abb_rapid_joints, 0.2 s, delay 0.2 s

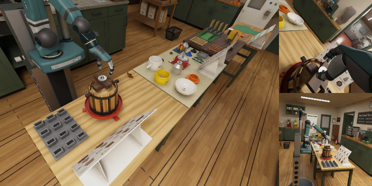R joints -12 -6 132 16 0, 474 107 1089, 1 0 -100, 98 21 1, 52, tips 15 14 124, 21 81 126, 4 81 125. Torso joints 649. Base. Camera 989 -292 1585, -39 59 -71, 75 65 13
MoveAbsJ [-12.5,-5.7,131.8,16.3,0.3], vmax, fine, tool0;
g_MoveTo 52.2;
Set_thumb [15.2,14.0,124.5];
Set_index [21.4,81.2,125.6];
Set_middle [4.1,81.4,124.9];
Set_torso [649.3];
Set_base [0.0,0.0,0.0];

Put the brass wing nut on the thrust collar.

MoveAbsJ [-26.4,2.4,135.8,3.1,-8.3], vmax, fine, tool0;
g_MoveTo 54.6;
Set_thumb [15.4,12.2,124.4];
Set_index [21.4,82.0,125.6];
Set_middle [4.1,82.3,125.4];
Set_base [-0.1,0.0,0.0];
